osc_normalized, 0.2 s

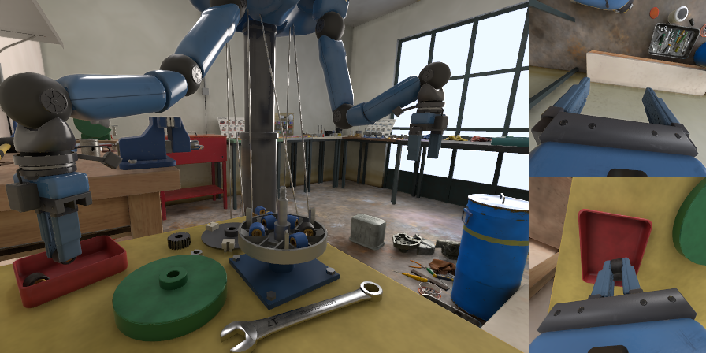R 443 -640 56, -1 0 -100, 77 64 -1, 19. L 493 237 163, 0 0 -100, 0 100 0, 94. Base. Camera 906 -533 248, -86 47 -20, 48 88 1

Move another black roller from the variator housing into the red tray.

[-0.004, -0.003, -0.112, 0.000, 0.000, 0.000, 1.00, 0.000, 0.000, 0.000, 0.000, 0.000, 0.000, -1.00, 0.000, 0.000, 0.000]
